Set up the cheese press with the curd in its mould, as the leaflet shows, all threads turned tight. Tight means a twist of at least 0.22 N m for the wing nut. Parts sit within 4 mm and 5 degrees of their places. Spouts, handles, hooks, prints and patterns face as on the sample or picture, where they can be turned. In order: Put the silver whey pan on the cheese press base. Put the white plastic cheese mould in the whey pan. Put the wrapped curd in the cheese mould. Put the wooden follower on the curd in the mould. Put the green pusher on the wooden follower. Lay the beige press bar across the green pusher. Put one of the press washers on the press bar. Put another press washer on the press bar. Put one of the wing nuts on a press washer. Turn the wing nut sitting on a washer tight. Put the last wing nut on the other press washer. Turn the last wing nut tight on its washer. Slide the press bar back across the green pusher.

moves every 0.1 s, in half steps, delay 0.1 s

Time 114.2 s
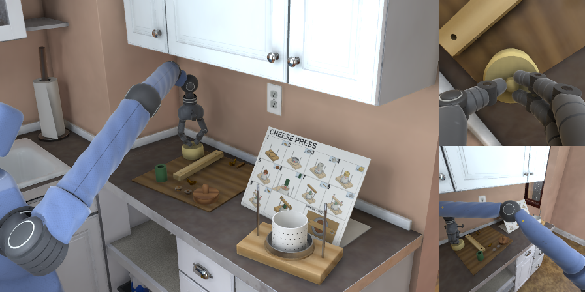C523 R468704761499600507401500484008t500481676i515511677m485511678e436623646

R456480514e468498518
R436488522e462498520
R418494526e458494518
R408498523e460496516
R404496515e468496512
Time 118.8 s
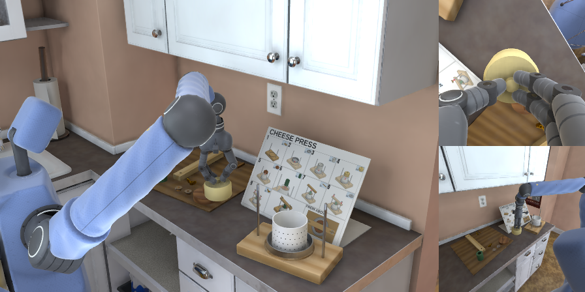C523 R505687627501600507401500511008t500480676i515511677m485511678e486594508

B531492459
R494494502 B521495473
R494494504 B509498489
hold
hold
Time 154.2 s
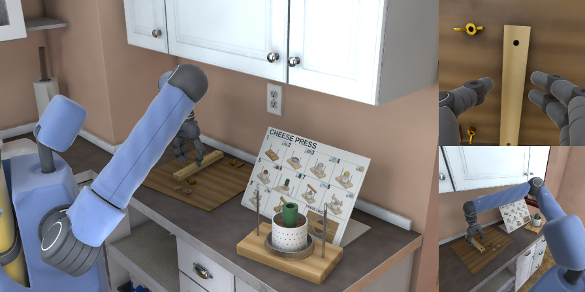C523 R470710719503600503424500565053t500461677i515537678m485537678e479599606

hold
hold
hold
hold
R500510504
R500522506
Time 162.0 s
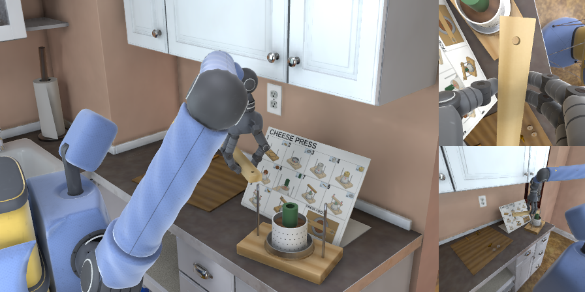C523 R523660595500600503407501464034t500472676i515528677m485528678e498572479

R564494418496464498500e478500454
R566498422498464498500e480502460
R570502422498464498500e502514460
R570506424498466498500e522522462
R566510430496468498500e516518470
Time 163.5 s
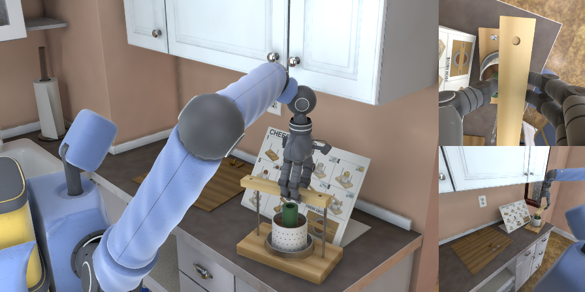C523 R556664560499600500441500419034t500472676i515528677m485528678e499578464

R522506528500498504500
R514506520
R504506512
R498508504
R498508502
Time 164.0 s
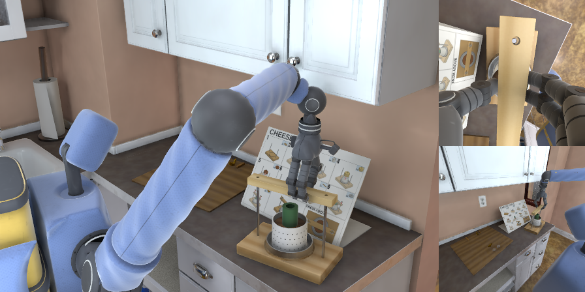C523 R560667565497600500442498419034t500472676i515528677m485528678e503578469

R498504502
hold
hold
hold
hold
R496508500
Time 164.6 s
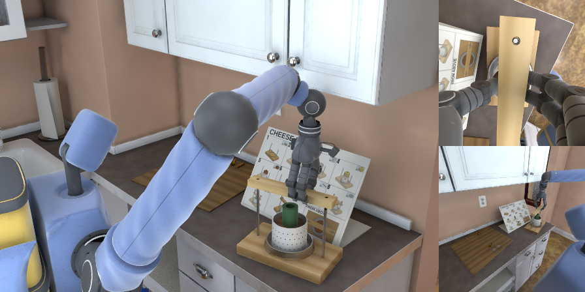C523 R561668565497600500442499419034t500472676i515528677m485528678e504579468

R496520502
R498520502e514510492
R498514500e510508494
R496506500e506506494
hold
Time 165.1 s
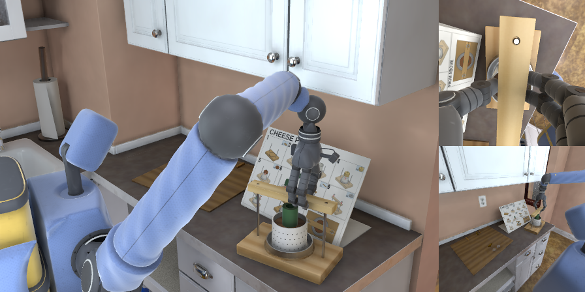C523 R561673565497600500442498419034t500472676i515528677m485528678e506581467

R496494502
hold
hold
hold
R496502500
R496508502
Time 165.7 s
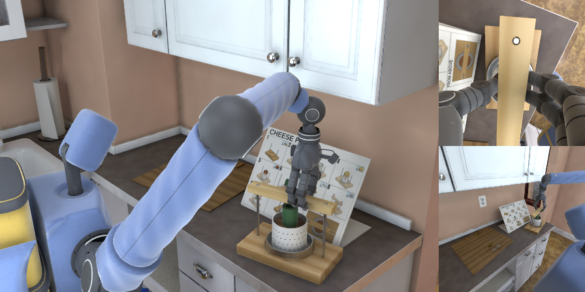C523 R561673565497600500442499419034t500472676i515528677m485528678e506581467

R498510502
R498510500
R496510500
R496508502
R496504502
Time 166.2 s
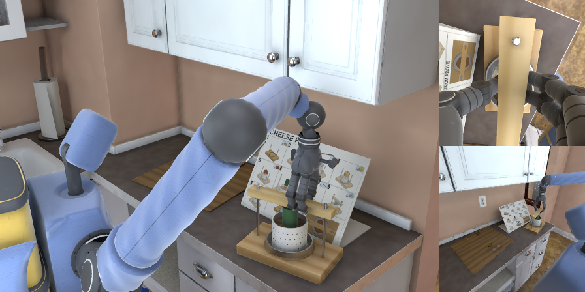C523 R561677565497600500442499419034t500472676i515528677m485528678e508582466

hold
hold
hold
Rt500515496i500488497m500482495
Rt500502503i500503503m500500502
Rt500471508i500531507m500527506
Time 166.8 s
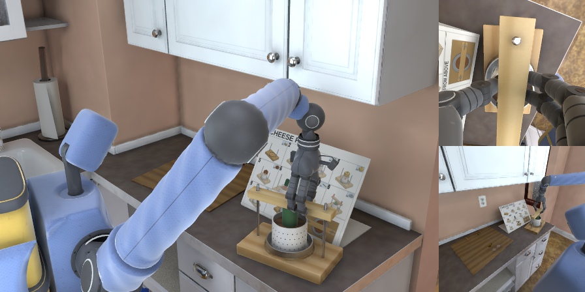C523 R560678565497600500442499419034t500471676i515528678m485528678e509583466

Rt500444502i500550504m500547505
Rt500447498i500544500m500546501
Rt500464493i500529495m500532496
R498498500i500519494m500522494
hold
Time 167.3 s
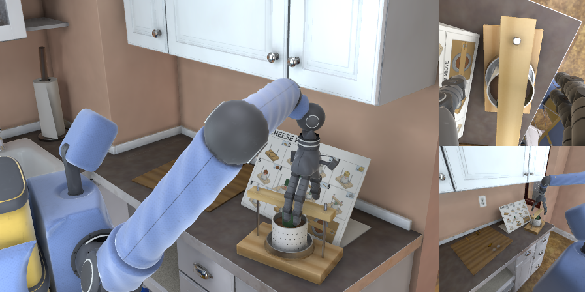C523 R561678565497600500442499419145t500412678i515580681m485580682e509583466

hold
R496482502t500507499i500493499m500494499
R496470502t500511500i500488500m500489500
R492470508500502500500t500511499i500489499m500490499
R484474514t500510499i500489499m500490499
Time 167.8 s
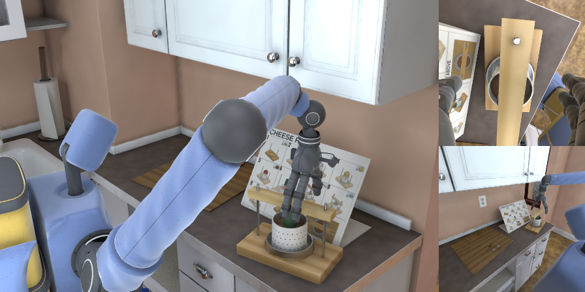C523 R560674565497600500442499419139t500418677i515579678m485580679e507581467

R470476530t500507500i500489500m500490500e490488518
R456478546t500506500i500487500m500489500e490486524
R440478562t500506500i500487500m500488500e494486532
R430478574t500507500i500488500m500489500e498488536
R428482578500502500500t500507500i500487500m500489500e502490540
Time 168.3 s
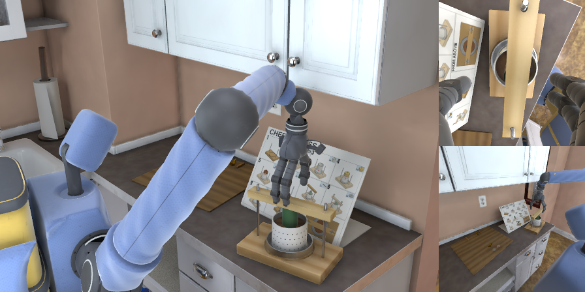C523 R549668577497600500441498419110t500430677i515561678m485564678e504577475

R428488578t500508500i500487500m500488500e504492542
R426494578502502500500t500509500i500488496m500488500e508496542
R426502580t500509500i500488490m500488496e512500546
R430512580t500509500i500486483m500488490e518502550
R432522580502502500500t500509500i500488487m500487484e524506554
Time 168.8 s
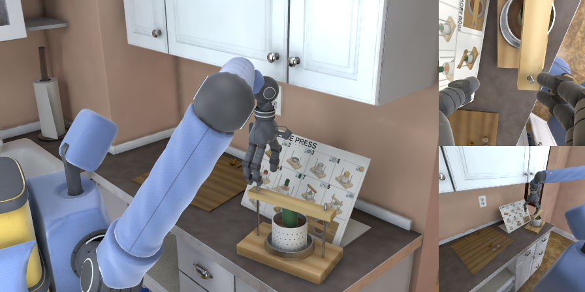C523 R530667599498600500440499420078t500442677i515541671m485545676e505574490

R436534578t500510498i500490492m500489486e530512556
R438542574502502500500t500511492i500497498m500490492e532518560
R440548574t500512486i500495499m500497497e532520564
R440552572502502502500t500512484i500497500m500496499e532520566
R440556572502504502500t500511490m500496500e530522570
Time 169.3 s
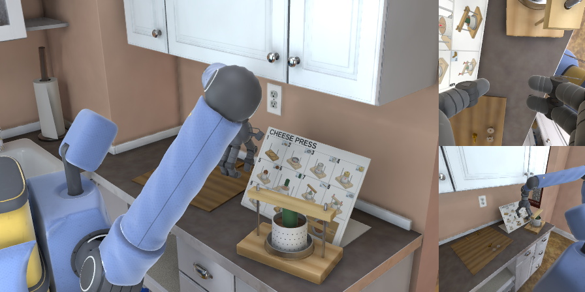C523 R513679620499600500439499421047t500460666i515529660m485531660e511577509

R442556570t500508495
R440554570502502500500t500503501i500499500m500499500
R440552572t500496503i500498499m500498499
R438550572502502500500t500495501i500499500m500500499e508522584
R436548572t500504498
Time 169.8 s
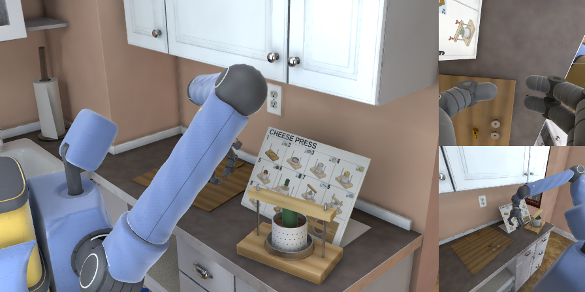C523 R497694640499600500437499422038t500466661i515526660m485527660e514582533

R436546572502502500500i500501500
R436546572
R436544572502502500500m500500501e485524590
R436542570
R438540568
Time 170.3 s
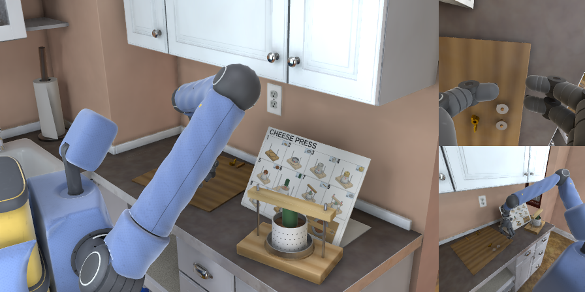C523 R480707660500600500435499424033t500471658i515527660m485527660e510588558

R446536560502502498500
R458530544
R470520530
R486510514
R496502504
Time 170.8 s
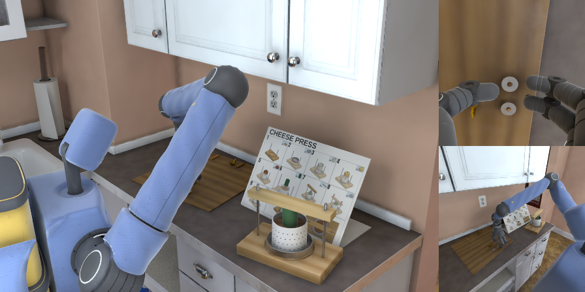C523 R468716673501600500435500424033t500472658i515527660m485527660e506593572

hold
hold
R500508500
R500520500e504508506
R500524500
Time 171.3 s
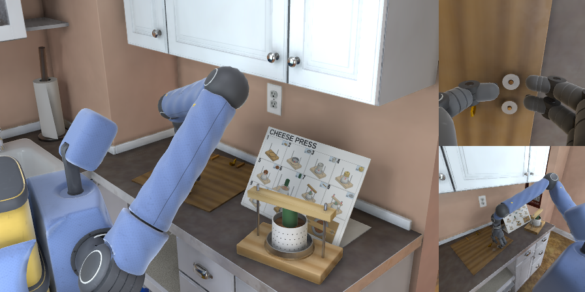C523 R468718673500600500435500424033t500472658i515527660m485527660e507594573

R498520500
R498512500
hold
hold
Rt500504500i500496500m500495499
Ri500495500
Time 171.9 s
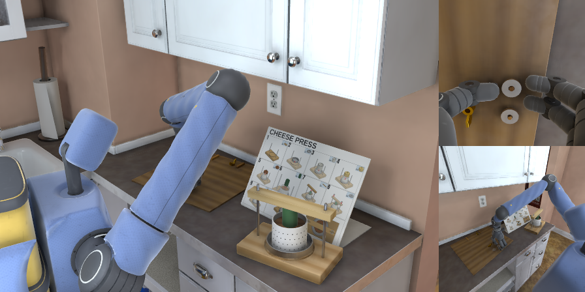C523 R469722673500600500435501424033t500472658i515527660m485527660e507595574

Rt500504500m500495500
Rt500503500i500495500m500495500
Rt500503500i500495500m500495500
Rt500503500i500495500m500495500
Rt500503500i500495500m500495500
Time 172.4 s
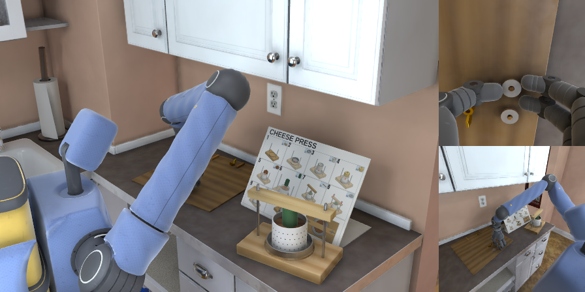C523 R469722673500600500435501424019t500477659i515519660m485519660e507595574

Rt500504500i500495500m500495500
Rt500504500i500495500m500495500
R498500500t500500499i500500499m500499499
Rt500502497i500498498m500498498
Rt500504497i500497498m500497498
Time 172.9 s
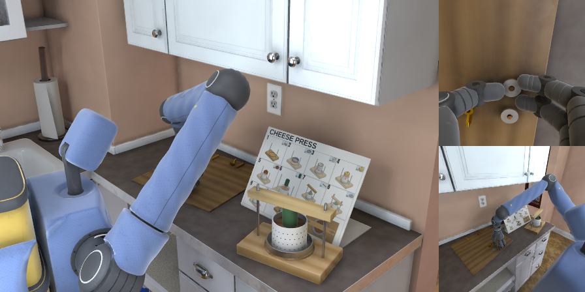C523 R469722673500600501435501424015t500479659i515516660m485516660e507595574

R498498500
R498490500t500505498
R500482498
R504478490500502500500
R512474480500504500500
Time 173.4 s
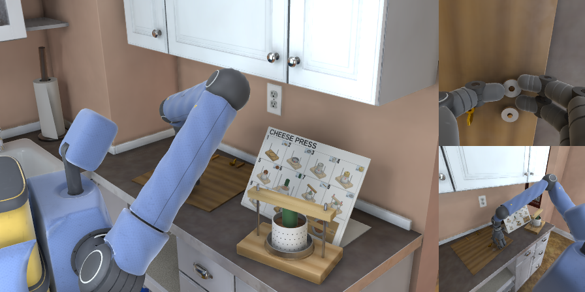C523 R469719672500600500434501424015t500479659i515516660m485516660e507594572

R526468464500508500500
R538460446498512500500
R548454434498516500500e528478422
R552452426500516500500e526476412
R554450426500516500500e525480408
